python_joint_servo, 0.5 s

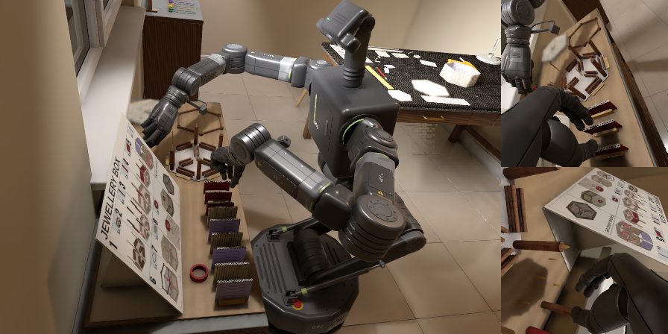R joints 96 34 -85 91 75 -39 -43, 652 -46 110, 68 0 -73, 0 100 0, 20, tips 15 30 125, 24 64 125, 7 65 125, -9 40 66, -21 39 59. L joints 112 65 -93 120 112 -59 -23, 420 174 136, 0 0 -100, -26 97 0, 20, tips 15 -29 124, 23 -64 125, 6 -64 125, -10 -40 66, -22 -40 60. Torso joints 169. Base. Camera 585 922 775, -22 -76 -61, -98 17 14
right.servo_j([1.669, 0.596, -1.487, 1.583, 1.304, -0.677, -0.759])
right.gripper.move(0.020)
right.move_thumb(0.015, 0.030, 0.125)
right.move_index(0.024, 0.064, 0.125)
right.move_middle(0.007, 0.065, 0.125)
right.move_ring(-0.009, 0.040, 0.066)
right.move_little(-0.021, 0.039, 0.059)
left.servo_j([1.962, 1.141, -1.629, 2.095, 1.951, -1.036, -0.409])
left.gripper.move(0.020)
left.move_thumb(0.015, -0.029, 0.124)
left.move_index(0.023, -0.064, 0.125)
left.move_middle(0.006, -0.064, 0.125)
left.move_ring(-0.010, -0.040, 0.066)
left.move_little(-0.022, -0.040, 0.060)
torso.move(0.169)
base.move(0.000, 0.000, 0.000)

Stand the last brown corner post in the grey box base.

right.servo_j([1.629, 0.568, -1.490, 1.501, 1.317, -0.625, -0.836])
right.move_middle(0.007, 0.064, 0.125)
right.move_little(-0.021, 0.039, 0.060)
left.servo_j([1.963, 1.143, -1.629, 2.096, 1.951, -1.036, -0.409])
left.gripper.move(0.019)
left.move_ring(-0.010, -0.040, 0.065)
left.move_little(-0.021, -0.040, 0.059)
